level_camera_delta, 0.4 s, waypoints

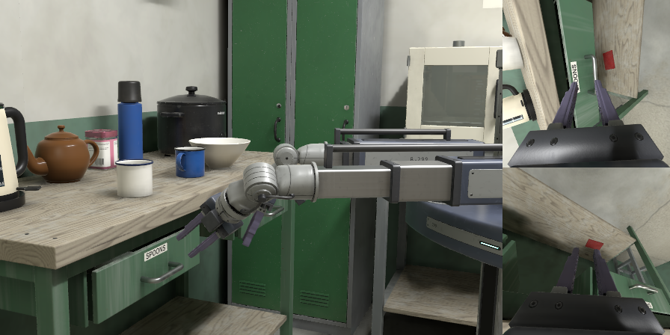R -8 410 1431, -41 91 -1, 3 0 -100, 28. L -131 345 1166, -63 64 45, 59 76 -26, 33. Camera 1122, 0 15 99, 100 -1 0

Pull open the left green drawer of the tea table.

R501546500500500502500 L501545500501500501500
